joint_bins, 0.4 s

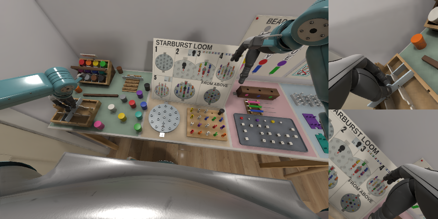R joints 65 42 -35 123 49 -108 50, 495 -222 261, 0 0 -100, 100 0 0, 96, tips 15 -12 123, 21 106 124, 4 106 125. L joints 60 77 -75 114 45 -102 130, 372 502 64, -6 4 -100, 3 -100 -4, 1, tips 15 -39 124, 21 -54 125, 4 -55 125. Torso joints 295. Base. Camera 139 7 533, 49 6 -87, 11 -99 0

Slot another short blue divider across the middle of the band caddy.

128 128 128 128 128 128 128 255 128 128 128 128 128 128 128 128 128 124 131 127 133 124 135 135 0 128 128 128 128 128 128 128 128 128 128 128 128 128
